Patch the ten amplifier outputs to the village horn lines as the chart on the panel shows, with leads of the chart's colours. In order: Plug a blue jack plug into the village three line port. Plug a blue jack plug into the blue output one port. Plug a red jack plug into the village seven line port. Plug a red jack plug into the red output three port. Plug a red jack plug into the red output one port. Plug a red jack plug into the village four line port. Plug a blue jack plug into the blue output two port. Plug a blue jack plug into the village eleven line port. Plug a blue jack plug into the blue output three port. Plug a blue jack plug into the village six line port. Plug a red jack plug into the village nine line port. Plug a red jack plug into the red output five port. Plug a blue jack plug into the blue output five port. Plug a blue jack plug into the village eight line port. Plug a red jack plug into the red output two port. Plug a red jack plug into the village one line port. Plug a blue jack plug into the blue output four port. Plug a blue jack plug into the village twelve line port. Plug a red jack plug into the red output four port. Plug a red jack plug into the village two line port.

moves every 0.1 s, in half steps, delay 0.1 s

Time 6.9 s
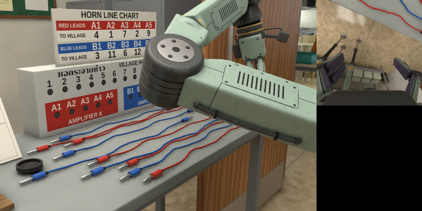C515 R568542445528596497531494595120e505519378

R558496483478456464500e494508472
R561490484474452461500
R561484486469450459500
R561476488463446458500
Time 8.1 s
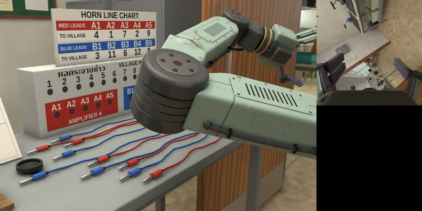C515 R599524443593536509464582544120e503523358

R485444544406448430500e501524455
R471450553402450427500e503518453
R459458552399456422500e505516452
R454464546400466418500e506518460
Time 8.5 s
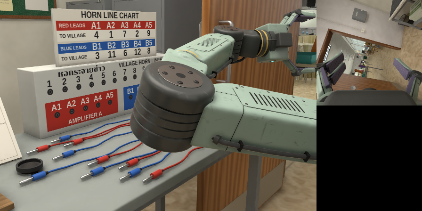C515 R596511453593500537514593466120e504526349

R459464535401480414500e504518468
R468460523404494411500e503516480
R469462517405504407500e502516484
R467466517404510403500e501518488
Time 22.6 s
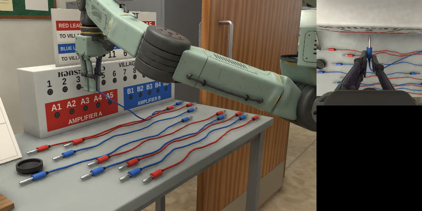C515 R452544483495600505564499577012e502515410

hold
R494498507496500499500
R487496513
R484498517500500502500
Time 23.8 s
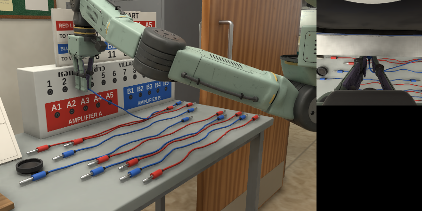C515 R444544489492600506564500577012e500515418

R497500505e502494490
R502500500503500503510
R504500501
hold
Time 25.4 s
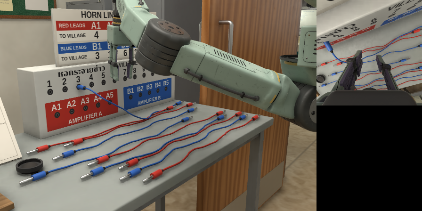C515 R474537502494599509589501545039e502512417

R571500571499540498500e500494558
R569500572500540500500e502496560
R568502576498540500500e504500569
R564504575498540500500e505502573
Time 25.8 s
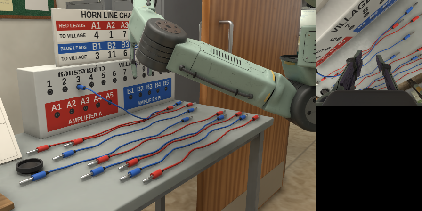C515 R487537514498600508598500521039e502511428

R562512575498540500500e507506572
R561518579500540500500e509512574
R561528581500540500500e513514575
R557536580500538500500e515518576
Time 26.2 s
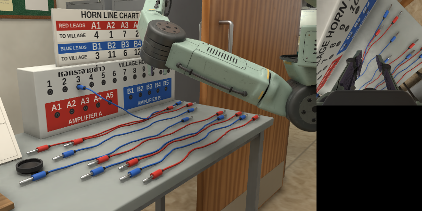C515 R502539532500600507599501488039e503512444

R554548581498540500500e518524578
R550558582498538500500e520528579
R543568578500534500500e519534573
R536572572501530502500e518536560
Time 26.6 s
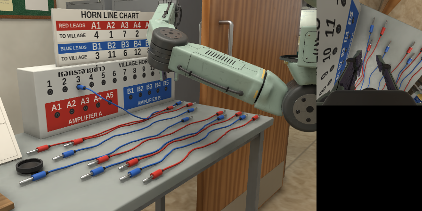C515 R512547547502600505593500464039e507517461

R527574558501526502500e514538551
R515562539502516500500e507532531
R507548520500508500500e503524515
R502532509
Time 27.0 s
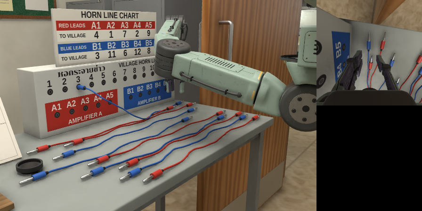C515 R519563561502600504584500445039e510524471

R501516502502502500500
hold
hold
hold
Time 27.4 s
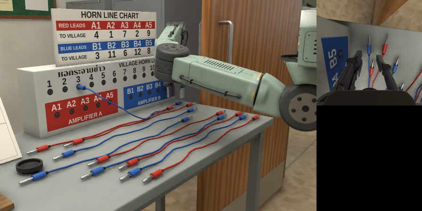C515 R519567562502600504583500444039e510526472

R500516502500500500484
R498532501
R498544501499502498500
R500540500
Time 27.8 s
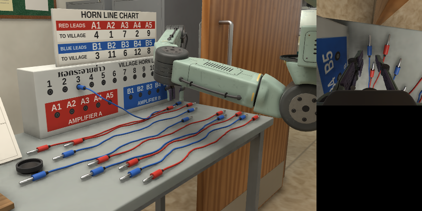C515 R519572563503600504583500444030e509528472

R500526500500500500500
R500510500
hold
R500500500500500500478
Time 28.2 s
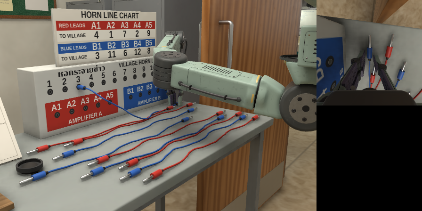C515 R519576563503600504582500443023e508531472

hold
hold
hold
hold
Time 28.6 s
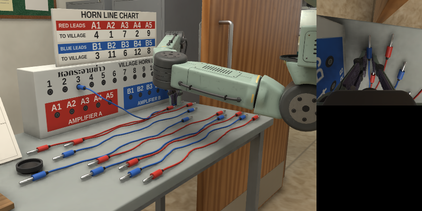C515 R519576563503600504582500443013e508531472

hold
hold
hold
hold
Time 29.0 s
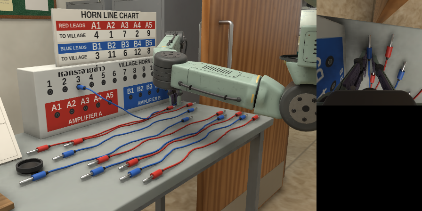C515 R519576563503600504582500443013e508531472

hold
R498476493e499482494
R494452484500496500500e498472489
R491438469500482500500e493466471
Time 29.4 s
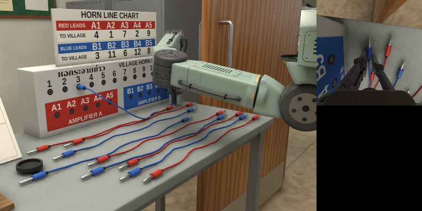C515 R519573562503600504582500443012e508530471

R492442457500470500500e487468460
R490450454500464500500e486472457
R488460454498462500500e487476460
R484470457499460498500e487482460
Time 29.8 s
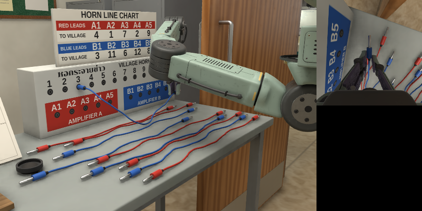C515 R517562553501600505593501462012e506523464

R481476458500460498500e487484460
R478482462500462500500e489486460
R478486464498462500500
R475490465498460500500
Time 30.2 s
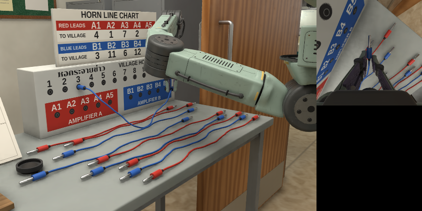C515 R513557545500600506599500489012e504520456

R473494467500462500500
R471496466500462500500
R473498467500462500500e494490466
R471500468500460500500e496486466
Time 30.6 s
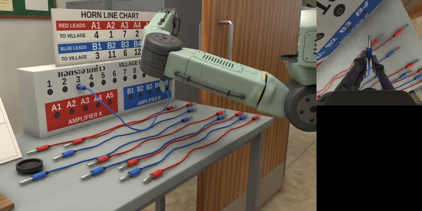C515 R508556539499600506599500514012e502519448

R470502470500462500500
R470502470500462500500
R470502470498462500500
R466502471498460500500
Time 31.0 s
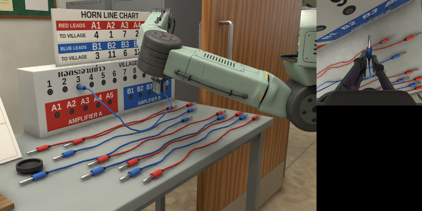C515 R502556532498600505592500540012e501517441

R465502473500460500500
R465504473500462500500e499492471
R465506475500464500500
R466514486500470500500
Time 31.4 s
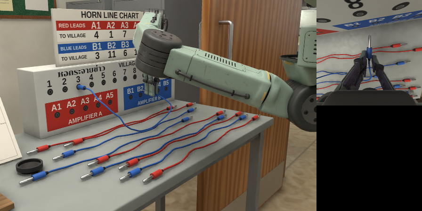C515 R495557526497600504574500567012e500516436

R470524495500478500500
R479528501500488502500
R487524503
R495514503
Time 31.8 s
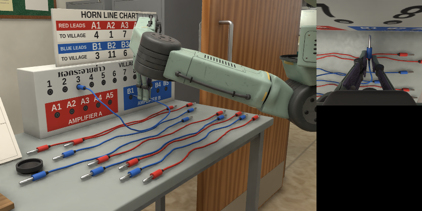C515 R489562525496600503564500576012e500518434

hold
hold
hold
R492498508500500498500
R486496515500498498500
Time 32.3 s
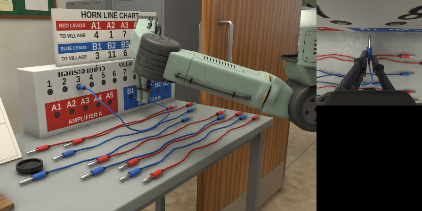C515 R489563525495600503565500576012e499519434

R486498515504498501500
R487500511508500508500
R487500509515500516500e500492475
R489500510518500521500
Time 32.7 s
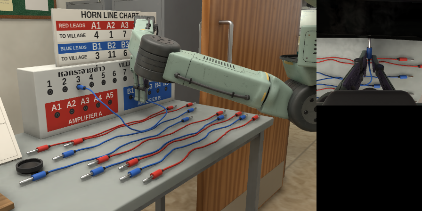C515 R486563527494600506564499577012e499519435

R489498512514500518500
R484496517511502513500
R476498523506502508500
R475498525
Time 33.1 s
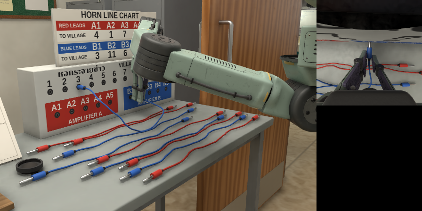C515 R484563529484598514564500577013e499518432

R478498522505500503500
hold
hold
hold
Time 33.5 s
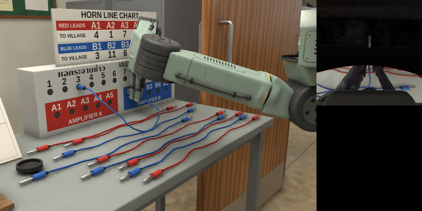C515 R482563531483598514564500577012e499519434

R497498505
R501500502505500505510
R502498500
hold
hold
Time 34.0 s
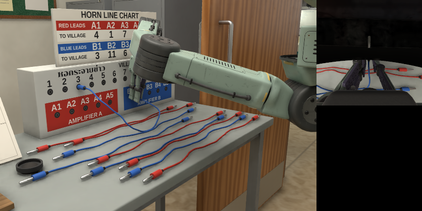C515 R482563532481597516564500577019e499519433

R502498499
R510482492500502498500
R522464485500506498500e506478485
R535464482499518498500
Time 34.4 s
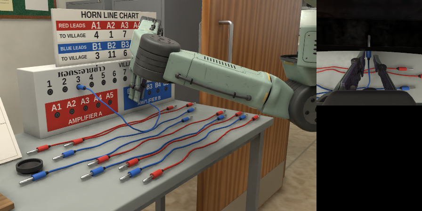C515 R482562531481597516564500577023e499518432

R545478486497530497516
R543490492497536497500
R540496497497538497500
R535498500495538497500
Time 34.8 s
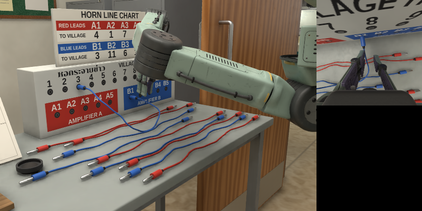C515 R490556528485597518575499566024e500516429

R532498506495538497500e500504510
R527498509495538497500e499504512
R524498510497540497500e498508516
R522500511496540499500e499508520
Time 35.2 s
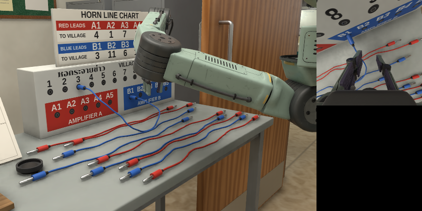C515 R497555529492598518591499541039e499518430

R520500513494538499500e501506523
R519500515494538499500
R517500516494538499500
R517502516496538501500
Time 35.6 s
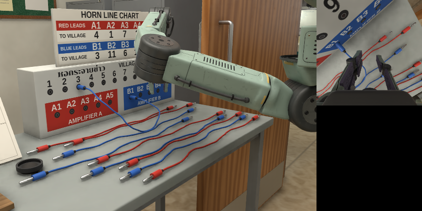C515 R501555531498599516598499518039e499519435

R517502516496538501500
R516504518496538501500
R514504520496538501500e505502530
R512506519496538501500e506500528
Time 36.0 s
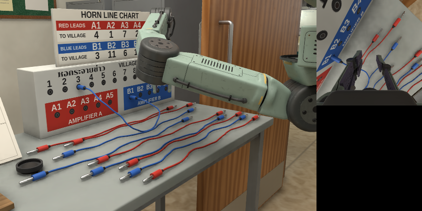C515 R505556534502599513599499490039e499521441

R512508519496538501500e506504528
R512514519496538501500e505508530
R509516521495536503500
R509518521495536503500
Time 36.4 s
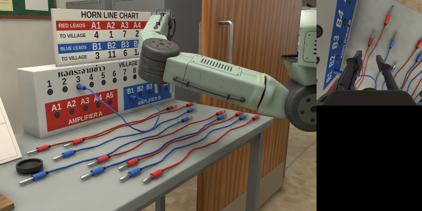C515 R507558539504600508592499461039e501522447

R509522523497536503500
R505528520498532501500
R503532515498524501500
R500532508498514501500
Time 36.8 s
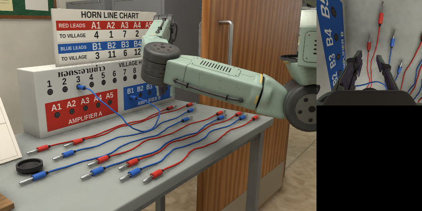C515 R509562543504600504579499439039e502525454

R501526504
hold
R500504500502500500500
hold
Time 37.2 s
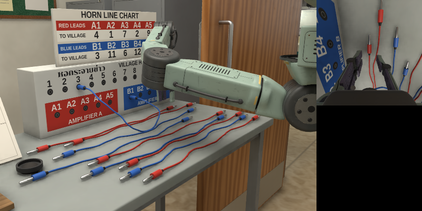C515 R509567545504600503575499434039e502528455

hold
R501518502500498500483e500502502
R503534505e498510500
R503546505e496520499
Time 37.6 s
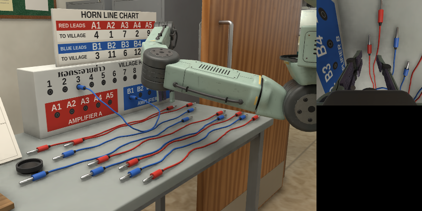C515 R509568545504600504575500434038e501528455

R501542502e495520495
R500526500
hold
hold
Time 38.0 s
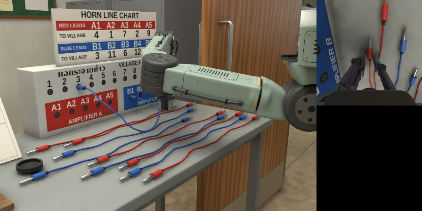C515 R509576545504600503576499435021e501531454

R500500500500500500479
hold
hold
hold
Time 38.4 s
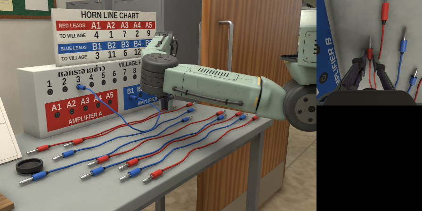C515 R509576545504600503576499435014e501531454

hold
hold
hold
hold
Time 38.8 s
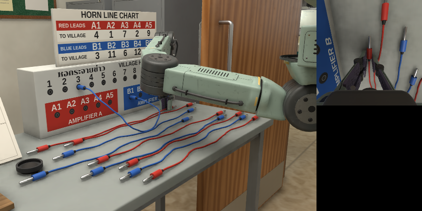C515 R509576545504600503576499435013e501531454

hold
hold
R497478495500498500500
R494454490500494500500
